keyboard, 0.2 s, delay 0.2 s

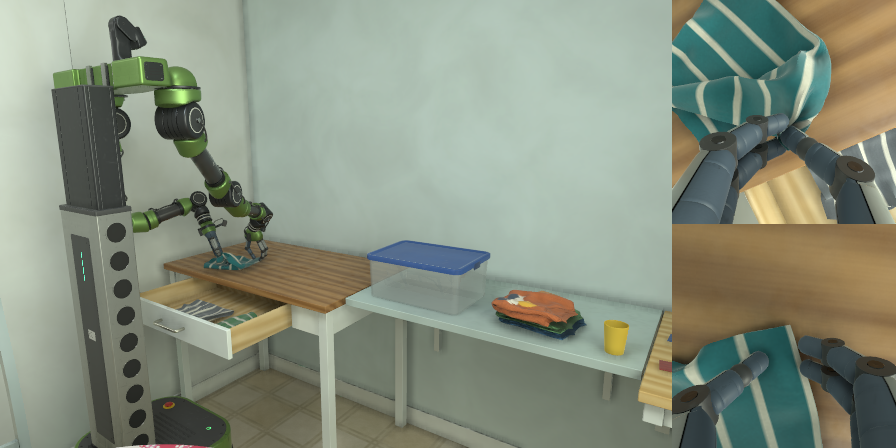R -384 598 2222, 8 98 17, 90 0 -44, 26, tips 0 -22 145, 12 21 147, -12 21 147. L -527 531 2064, 23 94 25, 34 17 -92, 0, tips 0 6 145, 12 -4 147, -12 -4 147. Base. Camera 1400, 0 20 98, 100 2 0

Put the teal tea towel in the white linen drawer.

R> f2
